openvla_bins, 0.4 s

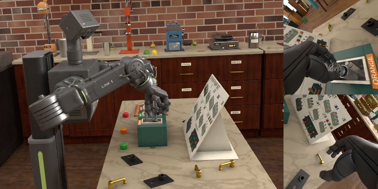R 52 63 1326, 5 97 26, 87 -17 47, 41, tips 13 12 105, 20 66 106, 5 66 105, -8 34 55, -18 32 50. L 60 80 1713, 5 97 25, -48 -20 86, 19, tips 13 -23 105, 20 -55 106, 6 -55 105, -8 -36 47, -18 -36 43. Base. Camera 1448, -5 -97 -25

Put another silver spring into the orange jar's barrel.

128 128 128 128 128 128 132 128 128 128 128 128 128 128 128 128 128 128 128 128 128 128 128 136 129 128 128 128 13 128 128 128 128 128 128 128 128 128 128 128 128 128 128 128 128 128 128
